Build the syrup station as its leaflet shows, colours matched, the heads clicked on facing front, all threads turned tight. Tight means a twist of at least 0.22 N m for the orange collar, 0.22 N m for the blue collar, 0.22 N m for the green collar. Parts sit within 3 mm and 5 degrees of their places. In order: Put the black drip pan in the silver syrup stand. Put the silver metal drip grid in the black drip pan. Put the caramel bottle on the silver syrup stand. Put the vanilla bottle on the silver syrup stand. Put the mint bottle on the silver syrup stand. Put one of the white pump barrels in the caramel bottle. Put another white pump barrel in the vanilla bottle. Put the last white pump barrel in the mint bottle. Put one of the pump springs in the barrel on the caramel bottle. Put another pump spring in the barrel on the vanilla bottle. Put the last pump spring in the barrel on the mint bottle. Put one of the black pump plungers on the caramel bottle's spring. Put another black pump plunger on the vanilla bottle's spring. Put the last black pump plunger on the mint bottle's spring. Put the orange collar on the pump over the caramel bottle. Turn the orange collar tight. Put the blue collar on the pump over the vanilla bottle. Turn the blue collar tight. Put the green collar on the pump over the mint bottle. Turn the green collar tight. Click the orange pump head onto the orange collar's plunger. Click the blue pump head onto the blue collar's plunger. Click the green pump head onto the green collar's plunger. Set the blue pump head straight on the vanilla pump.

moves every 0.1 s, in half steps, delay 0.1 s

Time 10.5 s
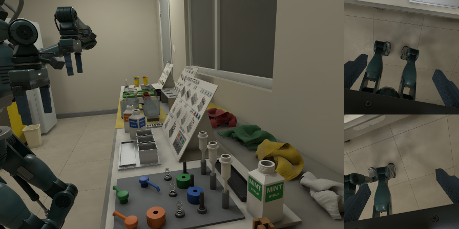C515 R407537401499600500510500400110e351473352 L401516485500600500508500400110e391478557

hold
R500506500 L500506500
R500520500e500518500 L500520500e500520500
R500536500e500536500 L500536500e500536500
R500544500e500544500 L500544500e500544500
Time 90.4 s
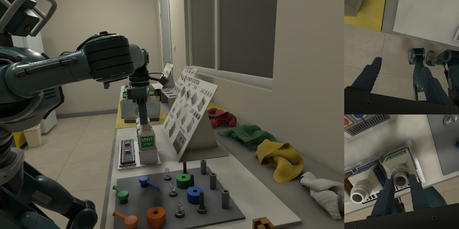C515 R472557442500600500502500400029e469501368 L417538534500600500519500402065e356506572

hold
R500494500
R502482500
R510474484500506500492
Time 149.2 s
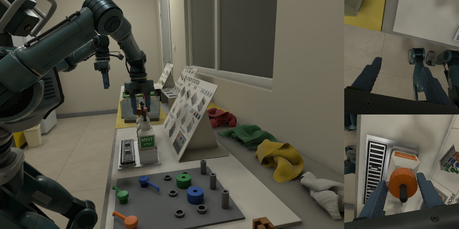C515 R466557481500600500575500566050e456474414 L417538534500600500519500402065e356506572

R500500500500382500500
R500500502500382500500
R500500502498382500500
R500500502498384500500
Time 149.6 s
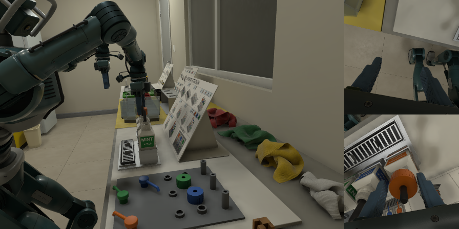C515 R466557481500600500496500600050e461480411 L417538534500600500519500402065e356506572

R500500500500384500500e512520492
R500500500500382500500
R500498500500382500500
R500500500498382500500
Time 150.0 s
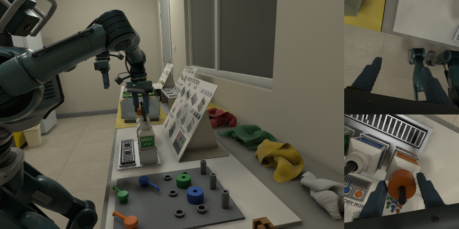C515 R466557481500600500420500560050e464485409 L417538534500600500519500402065e356506572

R500500500498382500500
R500500502500382500500
R500500502500382500500
R500500500500384500500e504512500
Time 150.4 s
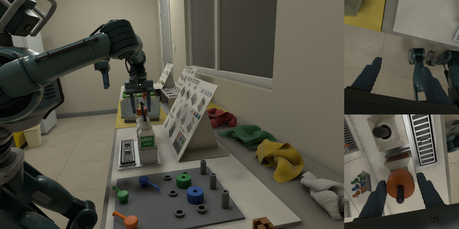C515 R466557481500600500403500475050e466491408 L417538534500600500519500402065e356506572

R498500500498384500500
R498500500498382500500
R500500500500382500500
R502500500500382500500
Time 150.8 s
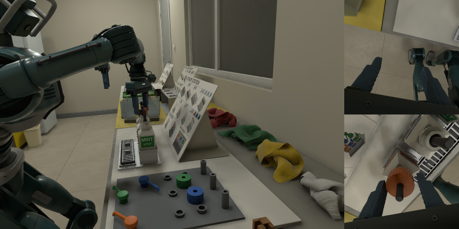C515 R466557481500600500459500409050e468494408 L417538534500600500519500402065e356506572

R500500500498382500500
R500500500498382500500
R500500500500382500500
R500500500500382500500
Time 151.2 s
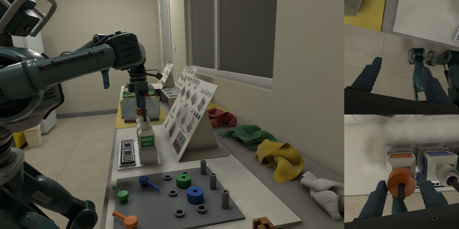C515 R466557481500600500545500411050e469498407 L417538534500600500519500402065e356506572

R500500500500388498500
R500502500500416500500
R500500500500450500500e500498502
R500500500500478500500
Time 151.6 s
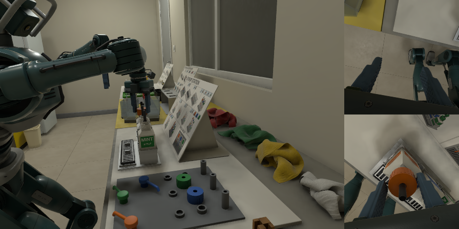C515 R466557481500600500595500469050e469501407 L417538534500600500519500402065e356506572

hold
R500500500500498500500
hold
hold
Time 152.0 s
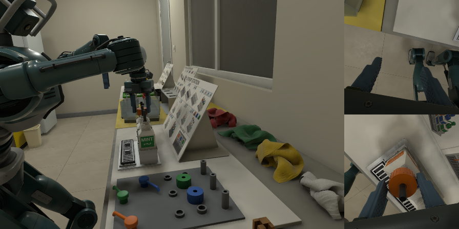C515 R466557481500600500598501480050e469501407 L417538534500600500519500402065e356506572

hold
hold
R500500502500512500486
R500500502500530500500
R500500502500566500500
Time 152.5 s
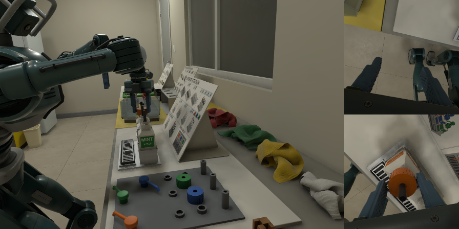C515 R466557481500600500597500476047e469501407 L417538534500600500519500402065e356506572

R498502500500600500500
R498502500500614500500e496484502
R498502500500618502494
R500502500500618502500
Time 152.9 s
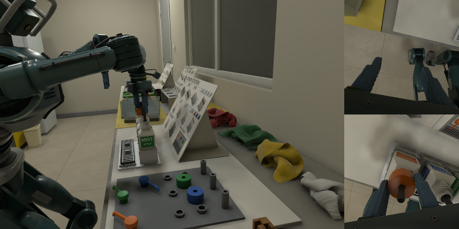C515 R466557482500600500562500422041e469498407 L417538534500600500519500402065e356506572

R500502498500618502500
R498502498500618500500e494480502
R498502498500618500500
R498502500500618502500
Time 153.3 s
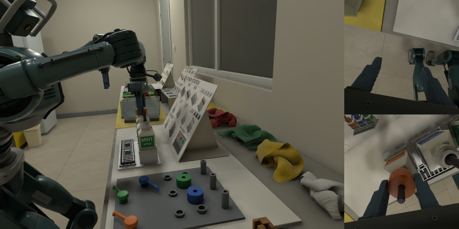C515 R466557482500600500478500403041e468495408 L417538534500600500519500402065e356506572

R498502500500618502500
R498502498500618502500e492478508
R498502498500618502500
R498502498500618502500
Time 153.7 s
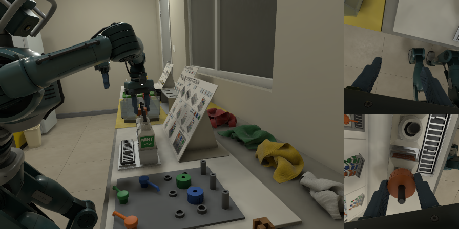C515 R466557482501600500410501457041e467491408 L417538534500600500519500402065e356506572

R498502500500618502500
R498502500500618502500
R498502500500618502500e488476508
R498502500500618502500
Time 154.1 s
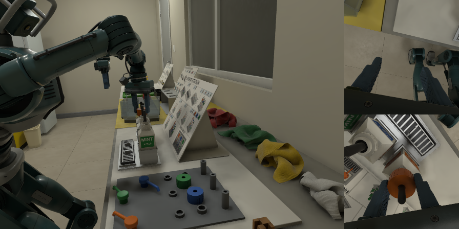C515 R466557481501600500410501543041e465487409 L417538534500600500519500402065e356506572

R498502498500616502500
R498502498500616500500
R498502498500618500500
R498504498500618500500e482472511
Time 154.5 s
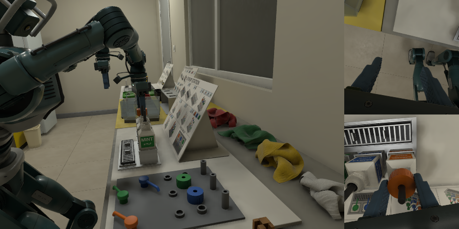C515 R466557482500600500477500597041e462482411 L417538534500600500519500402065e356506572

R500504498500618500500
R500504498500618500500
R500504498500612500500
R500504498500584500500
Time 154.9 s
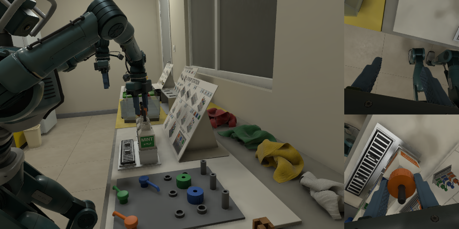C515 R466557482500600500561500579041e458476413 L417538534500600500519500402065e356506572

R500504498500548500510
R500504498500512500509
R500502500500480500500
R500498500498436500500
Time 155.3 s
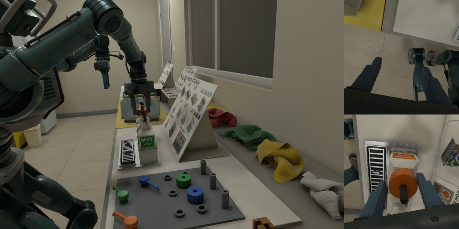C515 R466558481500600500588500548050e456473414 L417538534500600500519500402065e356506572

R500498502500400500500
R502500502500384500500
R502500500500382500500e516522490
R500500500500382500500
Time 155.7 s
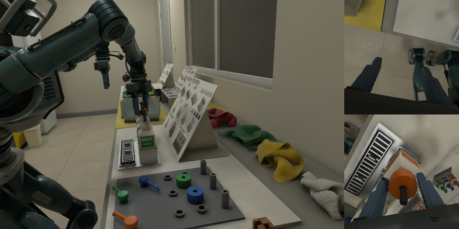C515 R466558481500600500540500592050e460478412 L417538534500600500519500402065e356506572

R498500500500382500500
R500500502500384500500
R500500502498384500500
R500500500498382500500
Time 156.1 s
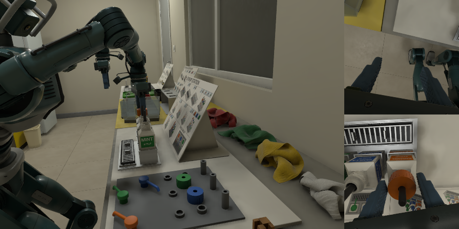C515 R466558481500600500454500589050e463483410 L417538534500600500519500402065e356506572

R500500500500382500500
R500500500500382500500
R500500500500382500500
R500500500500384500500
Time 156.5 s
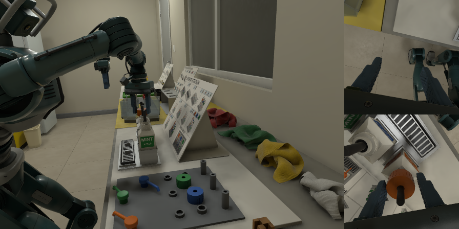C515 R466558481500600500402500519050e466489409 L417538534500600500519500402065e356506572

R500500500500384500500e506516498
R500500500498382500500
R500500502498382500500
R500500502500382500500
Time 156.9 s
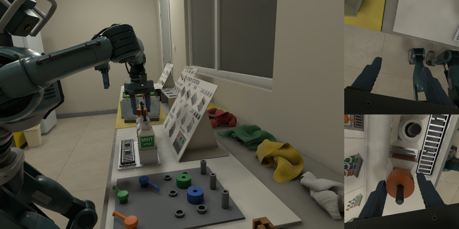C515 R466558481500600500423500436050e467493408 L417538534500600500519500402065e356506572

R500500500500382500500
R500500500500382500500
R500500500500382500500e502508500
R500500500498382500500
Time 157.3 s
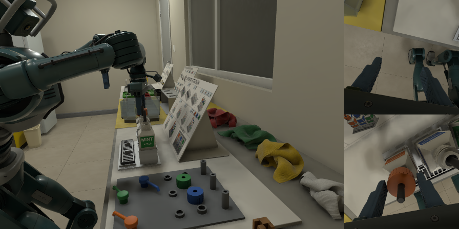C515 R466558482500600500502500400050e469498407 L417538534500600500519500402065e356506572

R498498500498382498500
R498500500500382500500
R500500500500388500500
R502500500500418500500
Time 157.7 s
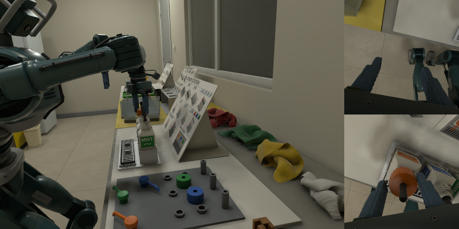C515 R466558481500600500579500439050e469500407 L417538534500600500519500402065e356506572

R500500500498450500500
R500500500500476500500
hold
hold
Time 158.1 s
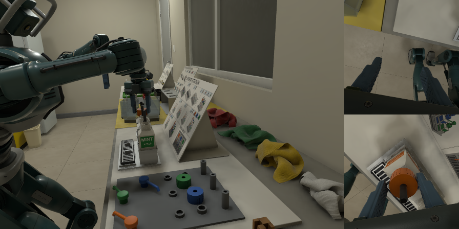C515 R466558481500600500598500479050e469502407 L417538534500600500519500402065e356506572

hold
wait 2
R500500502
hold
hold
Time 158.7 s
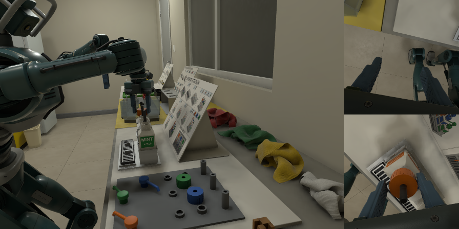C515 R466558482500600500598500479050e469502407 L417538534500600500519500402065e356506572

hold
R500500500500512498486
R500500498500528498500
R500500498500564500500
R498502500500600502500e496484502
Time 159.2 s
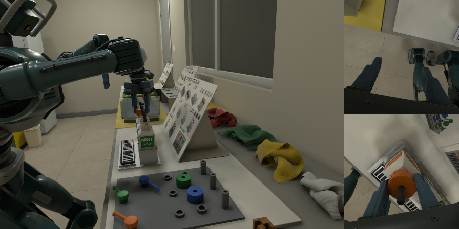C515 R466558482501600500595499469041e469501407 L417538534500600500519500402065e356506572

R498502500500614502500
R498502500500618502494
R498502500502618502500
R498502500502618500500
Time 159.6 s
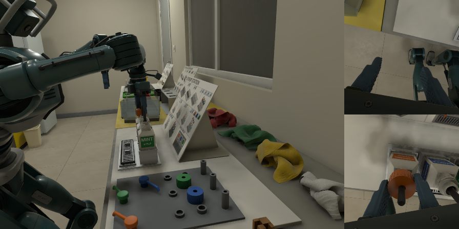C515 R466558482500600500543500410041e469498408 L417538534500600500519500402065e356506572

R498502500500618502500e496484502
R498502500500618502500
R498502500500618502500
R498502498502618500500
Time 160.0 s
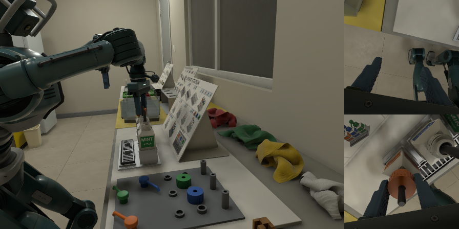C515 R466558482500600500456500410041e468495408 L417538534500600500519500402065e356506572

R498502498500618500500e492478506
R500502498500618502500
R500502500500618502500
R498502500500618502500
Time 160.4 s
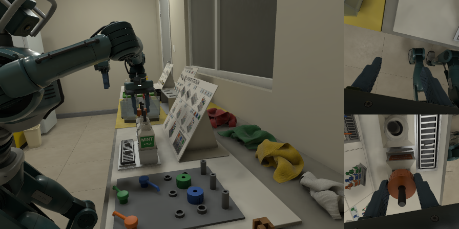C515 R466558482501600500403501478041e466491408 L417538534500600500519500402065e356506572

R498502500500616502500e490478506
R498502498500616502500
R498502498500618502500
R498502500500618500500
